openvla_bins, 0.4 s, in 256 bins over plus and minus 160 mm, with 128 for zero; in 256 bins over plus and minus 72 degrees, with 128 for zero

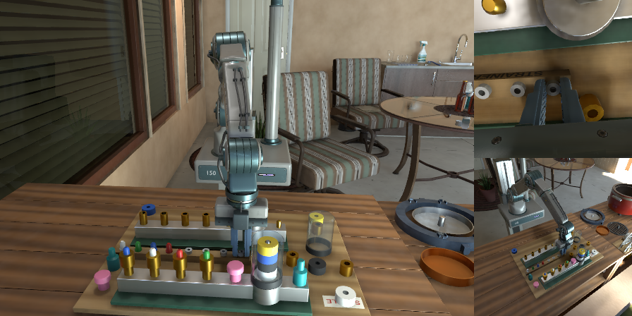R 9 206 787, -1 94 34, 100 2 -4, 15. Base. Camera 1308, 0 -94 -34

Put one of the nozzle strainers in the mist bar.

108 85 135 128 128 128 27 128 128 128
